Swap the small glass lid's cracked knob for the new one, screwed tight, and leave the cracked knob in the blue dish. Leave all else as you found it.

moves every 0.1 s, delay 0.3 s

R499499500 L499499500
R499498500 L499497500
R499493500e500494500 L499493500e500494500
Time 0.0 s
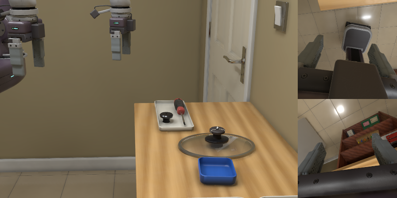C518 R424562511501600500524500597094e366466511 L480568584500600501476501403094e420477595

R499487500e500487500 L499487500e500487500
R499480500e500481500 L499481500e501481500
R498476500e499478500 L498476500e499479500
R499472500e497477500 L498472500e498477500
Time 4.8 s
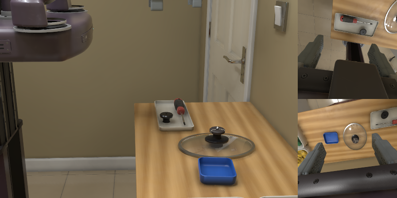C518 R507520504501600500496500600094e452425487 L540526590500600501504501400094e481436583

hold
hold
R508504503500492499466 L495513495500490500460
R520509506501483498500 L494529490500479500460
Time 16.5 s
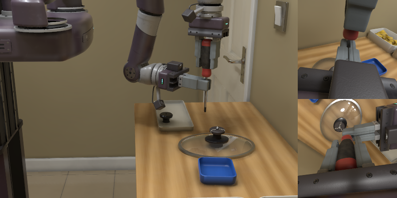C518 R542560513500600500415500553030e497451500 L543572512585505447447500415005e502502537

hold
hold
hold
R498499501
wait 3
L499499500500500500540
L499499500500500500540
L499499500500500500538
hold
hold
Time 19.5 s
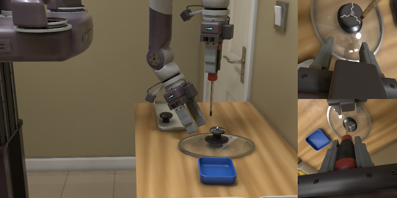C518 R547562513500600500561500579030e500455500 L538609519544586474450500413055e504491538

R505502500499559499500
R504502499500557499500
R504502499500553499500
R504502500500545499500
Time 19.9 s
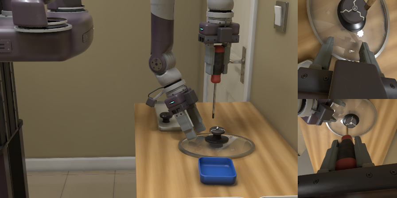C518 R549564512499600500600501505030e502457500 L538611519543586474450500414055e504493538

R502501500499532499500
R500499500500520500500
hold
R499499501500502500500
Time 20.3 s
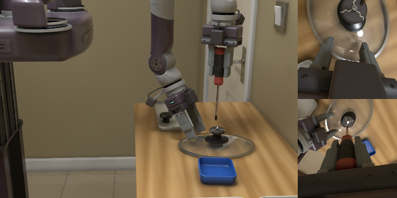C518 R551565512500600500583500444030e503459500 L538611519543586474450500414055e504493538

hold
hold
L499500501
L499503501
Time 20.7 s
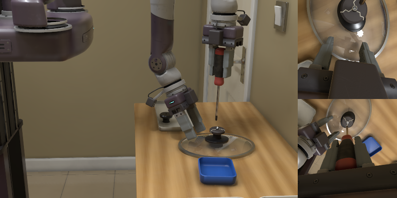C518 R551565512500600500578500438030e503459500 L538611519543586474450500414055e504493538

L499505500
L499506500
L499507500
hold
L499506500
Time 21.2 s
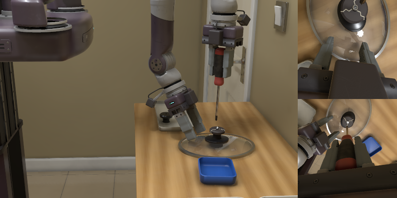C518 R551565512500600500578500438030e503459500 L538612519544586474450499414054e504494539

hold
hold
hold
R502503501500500499500
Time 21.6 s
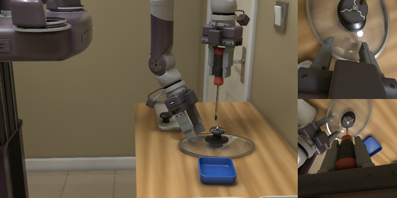C518 R551565512500600500578500438030e503459500 L538612519543586473449499414054e505494539

R503508503500499498500
hold
R501502501
hold
hold
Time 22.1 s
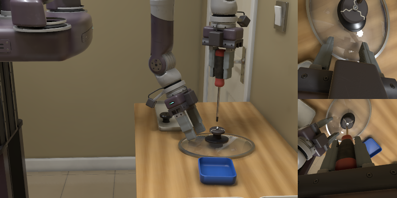C518 R552567513501600500579499438030e504461501 L538612519543586473449499414054e505494539

R499499499
hold
R499500499
R499502498500501500500
R499503498
R499504498
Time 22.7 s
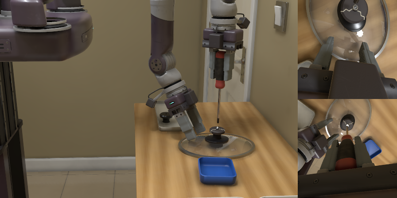C518 R552568513501600500579499438030e504461500 L538612519543586473449499414054e505494539

R499504498
R499504498
R499504499
R498504499
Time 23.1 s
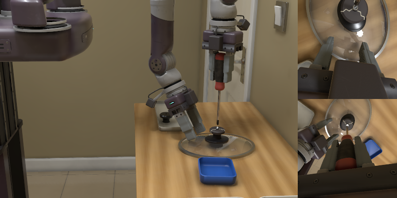C518 R552569513501600500578499438030e505462500 L538612519543586473449499414054e505494539

R498504499
R498504498
R500499499500500500500
hold
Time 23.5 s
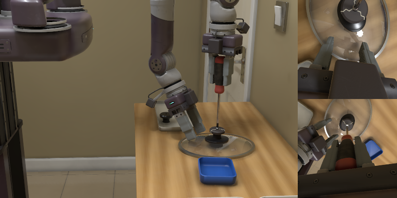C518 R552571512502600500578499438030e505463500 L538612519543586473449499414054e505494539

hold
hold
hold
hold
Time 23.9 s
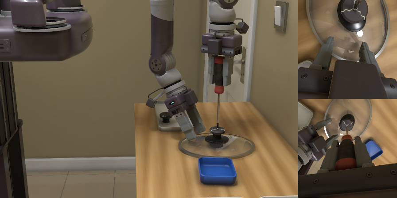C518 R552571512502600500578499438030e505463500 L538612519543586473449499414054e505494539

R499502500
R499504500499496501500
R499504500499475501500
R499504499500453500500
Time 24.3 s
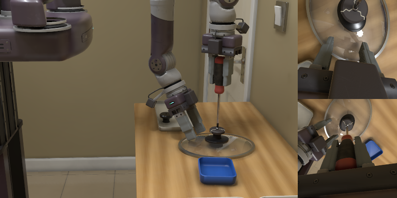C518 R552571512502600500578499438030e505463500 L538612519543586473449499414054e505494539

R499504499501440500500
R499504499500438500500
R500504499500437500500
R500503499500437501500
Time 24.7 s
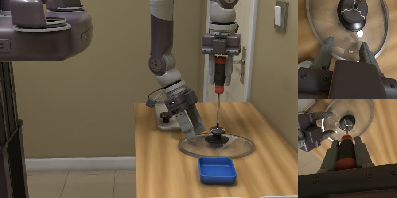C518 R552571512502600501599498489030e505463500 L538612519543586473449499414054e505494539

R500503499500438500500
R499503500500438500500
R500503500501438500500
R500503500501438500500
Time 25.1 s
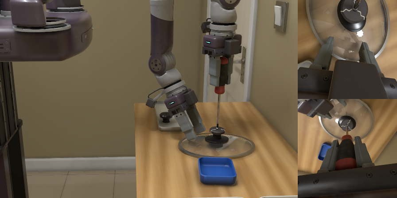C518 R552571512500600501570499571030e506463500 L538612519543586473449499414054e505494539

R500503500501438500500
R499503500501438500500
R500503500501438500500
R500503500501437500500
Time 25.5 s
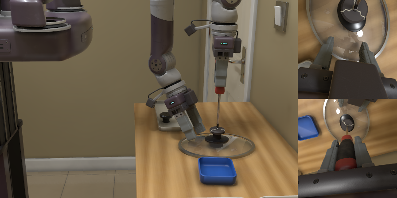C518 R552571512499600500489499599030e506464500 L538612519543586473449499414054e505494539

R500503500501438501500
R499503500502438501500
R499503500502438501500
R499503500501438500500
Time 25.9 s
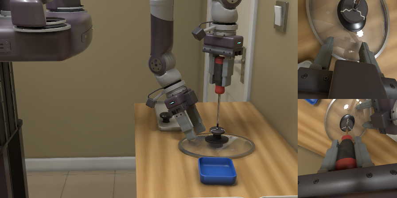C518 R552571512498600499415499553030e506464500 L538612519543586473449499414054e505494539

R499503501501437501500
R499503500501438501500
R498503500501437501500
R498503500501441501500
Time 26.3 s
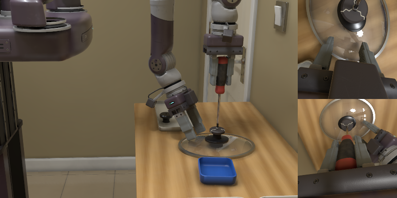C518 R552571512499600498406499467030e506464501 L538612519543586473449499414054e505494539

R498503500501463501500
R498503500501485501500
hold
hold
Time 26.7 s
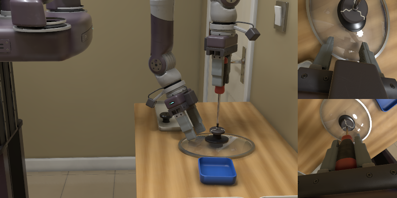C518 R552571512501600498454499411030e505464501 L538612519543586473449499414054e505494539

R498499500500500501500
R498495500
R498494500
R498496500500500500500 L499506500
hold
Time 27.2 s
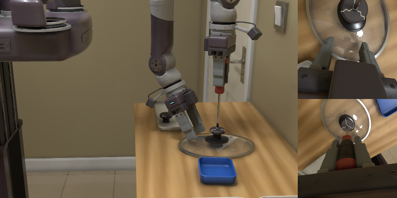C518 R552571512501600498457499410030e505463501 L538612519543586473449499414054e505494539

hold
hold
hold
R501500499
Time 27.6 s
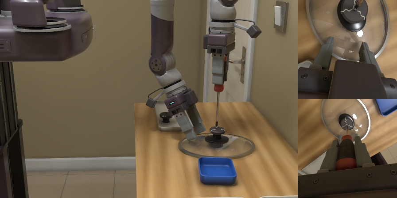C518 R551570512501600498457498410030e505462501 L538612519543586473449499414054e505494539

R501500498
hold
hold
hold
R499499500500525500500
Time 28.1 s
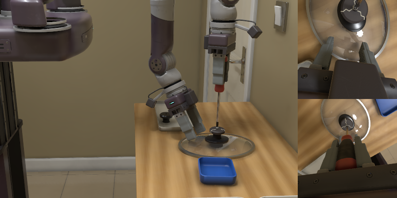C518 R552570512500600498457498410030e505463501 L538612519543586473449499414054e505494539

R499499500500550500500
R500499500500560500500
R500500500500561500500
R500500499500562500500
R499499499499562500500
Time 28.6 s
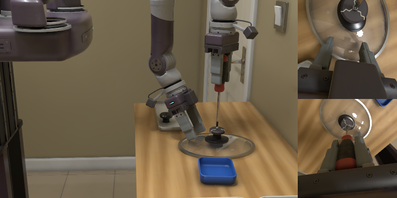C518 R552570512499600498421499438030e505463501 L538612519543586473449499414054e505494539

R499499500499561500500
R499499500500562500500
R500500500500561500500
R500500500500562500500
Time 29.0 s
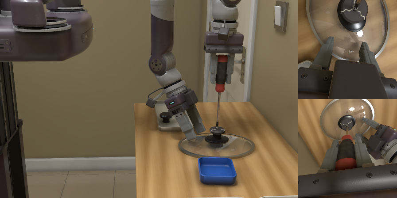C518 R552570512498600499403499523030e505463500 L538612519543586473449499414054e505494539

R500499500500562500500
R499499499500561500500
R500499499500561500500
R500499500499562499500
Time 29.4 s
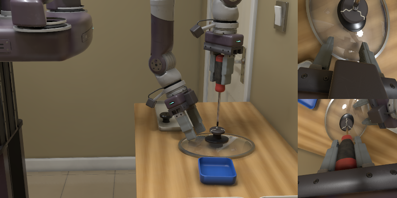C518 R552570512498600501458498591030e505463500 L538612519543586473449499414054e505494539

R500499500499561499500
R500500500500561500500
R500500499500562500500
R500499499500563500500
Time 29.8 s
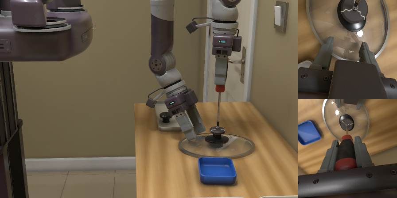C518 R552570512500600501544499590030e505463500 L538612519543586473449499414054e505494539

R500499500500562499500
R500499500500561499500
R499500499499562500500
R499499499500557500500
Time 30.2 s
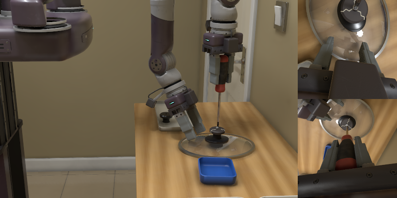C518 R552570512501600502598499521030e505462500 L538612519543586473449499414054e505494539

R500499499500537500500
hold
hold
R499500500
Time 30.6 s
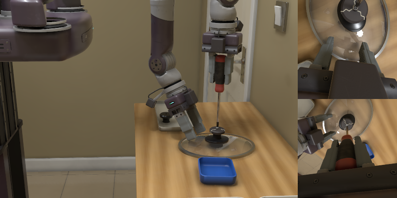C518 R552570512502600500581499442030e504462500 L538612519543586473449499414054e505494539

hold
hold
R500499500
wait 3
R500504500
R500507500500496500500
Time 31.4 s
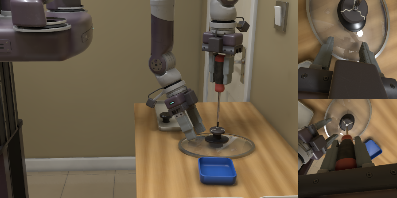C518 R552570512502600500578499438030e505463500 L538612519543586473449499414054e505494539

R499506500500475500500
R499503500501453500500
R499503500501441500500
R500503499501438500500
R500503500501437500500
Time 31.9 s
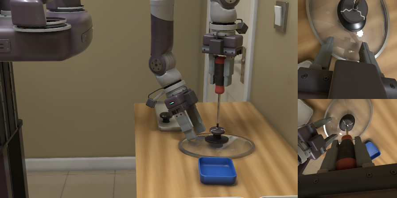C518 R552571513502600500591499458030e505464500 L538612519543586473449499414054e505494539

R500503500500437500500
R500503500500437500500
R500503499501437500500
R500503499501438500500
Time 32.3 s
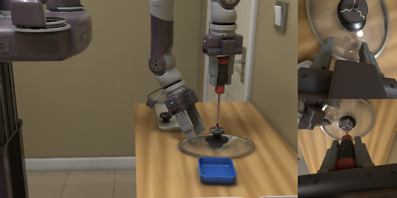C518 R552571512500600501590499543030e505464500 L538612519543586473449499414054e505494539

R500503500501437500500
R500503500501437500500
R500503500501438500500
R500503500501438500500
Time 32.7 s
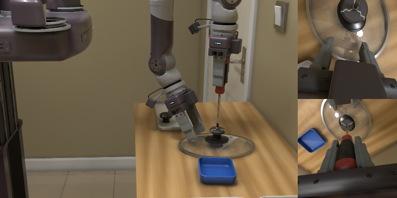C518 R552571512499600501522499598030e506464500 L538612519543586473449499414054e505494539

R500503500501437500500
R500503500501437500500
R499503500502438500500
R499503500502438500500
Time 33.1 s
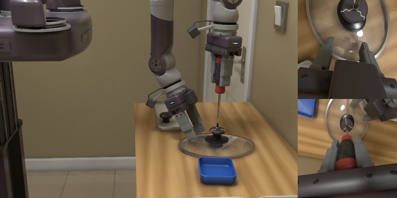C518 R552571512498600499437499578030e506465500 L538612519543586473449499414054e505494539

R500504500501438500500
R500503500501438500500
R500503500501438500500
R499503500501438500500
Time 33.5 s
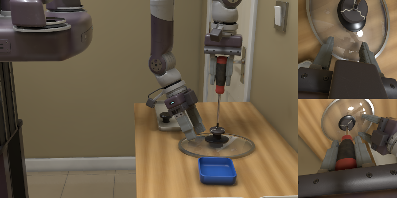C518 R552571512499600498400499500030e506465501 L538612519543586473449499414054e505494539

R500503500501441500500
R500499500501463500500
R499495500501489500500
R499494500500522500500
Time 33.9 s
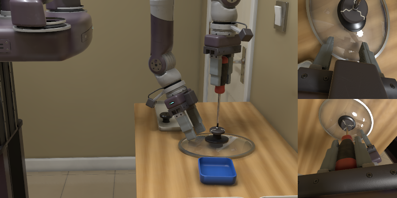C518 R552571512500600498437499422030e505464501 L538612519543586473449499414054e505494539

R499497500500547500500
R499499500500559500500
R499499500500562500500
R500499499499562500500
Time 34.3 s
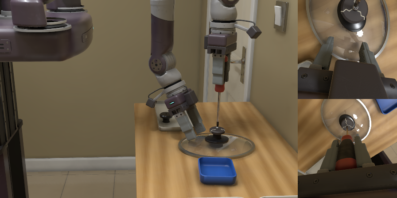C518 R552570512500600498437499423030e505463501 L538612519543586473449498414054e505494539

R500500499499561500500
R499500500500561500500
R499499500500561500500
R500499500500561500500
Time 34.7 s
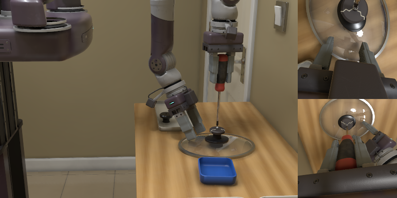C518 R552570512499600499400499501030e505464500 L538612519543586473449499414054e505494539

R500500500500562500500
R500500500500562499500
R499499499499562499500
R499499499500562500500
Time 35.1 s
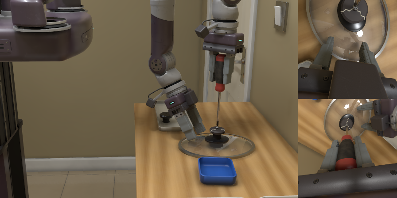C518 R552570512498600500438499578030e505464500 L538612519543586473449499414054e505494539

R500499500500562500500
R501499500500562500500
R500499500500561500500
R500500499500562499500
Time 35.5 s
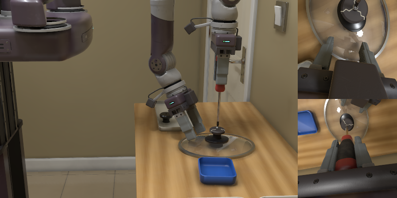C518 R552570512499600501523499597030e505463500 L538612519543586473449499414054e505494539

R500500499500562499500
R500499500500562500500
R500499500500561500500
R500499500499561500500
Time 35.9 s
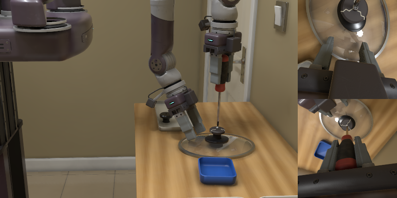C518 R552570512501600502591499542030e504463500 L538612519543586473449499414054e505494539

R499499499499558500500
R499499499500538500500
hold
hold
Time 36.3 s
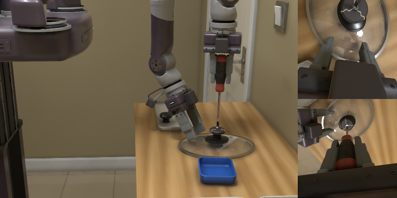C518 R552570512501600500590499457030e504463500 L538612519543586473449499414054e505494539

hold
R500504500
R500508500500496499500
R500506500500475500500
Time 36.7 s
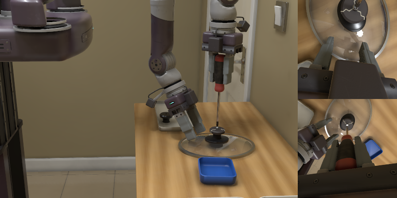C518 R552570512501600500578499438030e504463500 L538612519543586473449499414054e505494539

R500503500500453500500
R500503499501441500500
R500503499501438500500
R500503499501437500500
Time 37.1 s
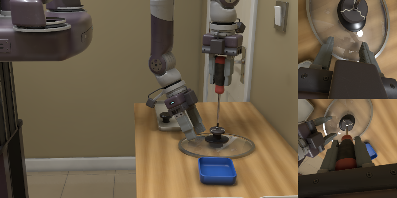C518 R552571513501600500595499468030e505464500 L538612519543586473449499414054e505494539

R500503500500437500500
R500503500500438499500
R500503500501437499500
R500503499501437500500
